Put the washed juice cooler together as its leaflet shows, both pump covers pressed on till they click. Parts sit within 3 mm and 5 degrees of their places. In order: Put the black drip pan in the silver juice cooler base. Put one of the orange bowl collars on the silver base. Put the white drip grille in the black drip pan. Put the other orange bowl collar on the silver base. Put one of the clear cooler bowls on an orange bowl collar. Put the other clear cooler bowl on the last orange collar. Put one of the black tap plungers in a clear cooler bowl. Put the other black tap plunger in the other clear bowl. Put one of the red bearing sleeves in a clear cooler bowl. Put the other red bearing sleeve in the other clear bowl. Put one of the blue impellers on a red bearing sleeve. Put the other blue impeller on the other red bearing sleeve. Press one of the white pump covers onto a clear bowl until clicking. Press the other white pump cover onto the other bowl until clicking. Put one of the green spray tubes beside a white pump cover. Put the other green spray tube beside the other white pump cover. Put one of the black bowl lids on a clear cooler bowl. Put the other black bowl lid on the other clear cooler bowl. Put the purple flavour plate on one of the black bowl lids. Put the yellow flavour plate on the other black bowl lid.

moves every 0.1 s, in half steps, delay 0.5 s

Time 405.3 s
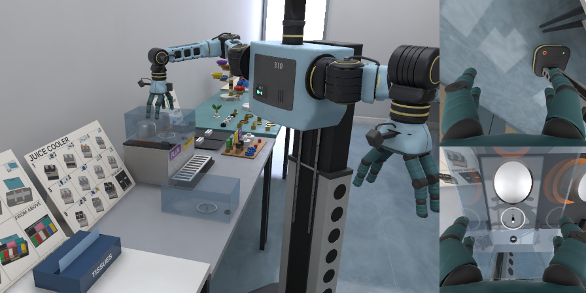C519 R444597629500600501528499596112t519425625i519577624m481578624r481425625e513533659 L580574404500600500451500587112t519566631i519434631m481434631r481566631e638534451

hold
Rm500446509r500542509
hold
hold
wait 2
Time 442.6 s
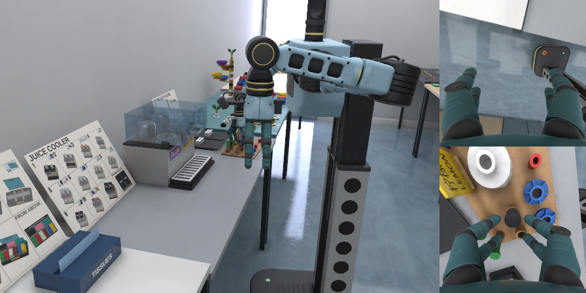C519 R529653710500600500575500434037t519474631i519526631m481526631r481474631e583543709 L523574454500600500509500600112t519566631i519434631m481434631r481566631e597535460

Rt500503499i500494498m500496499r500504499
Rt500509497i500486495m500488496r500513496
Rt500514494i500479491m500481492r500519492
Rt500514494i500479491m500483492r500517492
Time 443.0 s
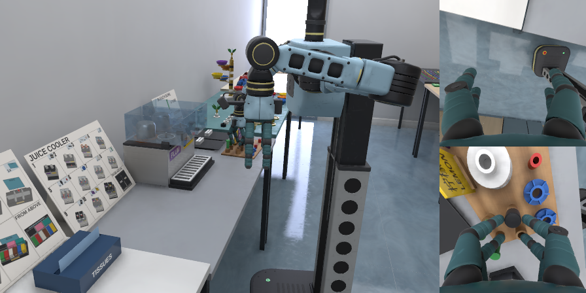C519 R530653710500600500575500434028t519479631i519522632m481521631r481479631e583544709 L523574454500600500509500600112t519566631i519434631m481434631r481566631e597535460

Rt500515494i500478491m500489495r500510495
Rt500513496i500479492m500493497r500506497
Rt500512496i500480492m500494498r500506498
Ri500481493m500495498r500505498
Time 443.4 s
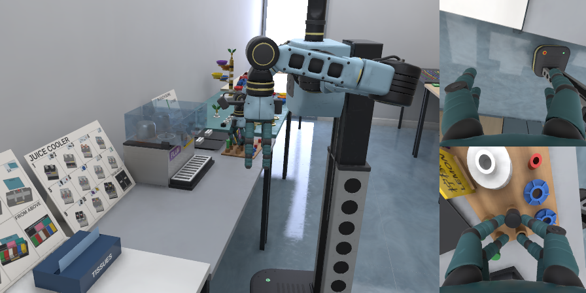C519 R530653710500600500575500434021t519482631i519519631m481512629r481489629e583544709 L523574454500600500509500600112t519566631i519434631m481434631r481566631e597535460

Rt500511496i500482493m500496498r500504498
Rt500510497i500484494m500497499r500503499
Rt500509497i500485494m500498499r500502499
Ri500486495m500499499r500501499
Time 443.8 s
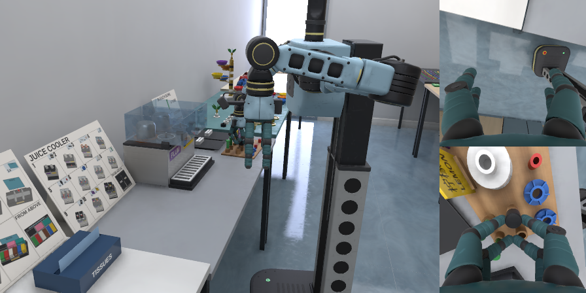C519 R530653710500600500575500434020t519483630i519519631m481506627r481494627e583544709 L523574454500600500509500600112t519566631i519434631m481434631r481566631e597535460

R501500498t500508498m500499500r500501500
R499500497i500487496m500499500
Rr500501500
Rm500499500
Rt500507497i500489496m500501500r500499500
Rt500506498i500490497m500502501r500498501
